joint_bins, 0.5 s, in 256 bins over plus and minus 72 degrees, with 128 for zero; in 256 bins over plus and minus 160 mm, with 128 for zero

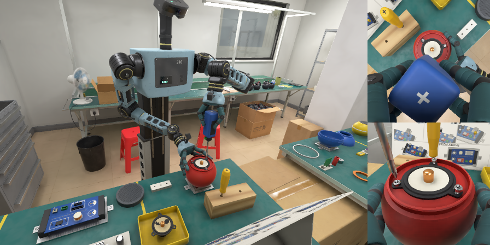R joints -30 -7 -29 106 -85 -27 162, 433 -56 99, 95 -1 -31, -1 -100 0, 112, tips 19 -65 130, 19 66 130, -19 71 128, -19 -69 129. L joints 71 22 -67 108 70 -96 110, 436 -15 297, 17 -23 -96, -86 -52 -3, 30, tips 20 21 129, 19 -24 131, -19 -15 129, -19 12 127. Torso joints 915. Base. Camera 897 -499 614, -72 54 -43, 58 81 4

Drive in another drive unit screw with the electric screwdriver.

128 128 128 128 128 128 128 229 128 128 128 128 128 128 128 128 128 128 128 128 133 114 127 102 129 132 107 34 128 128 128 128 128 128 128 128 128 128 128 128 128 128 128 128
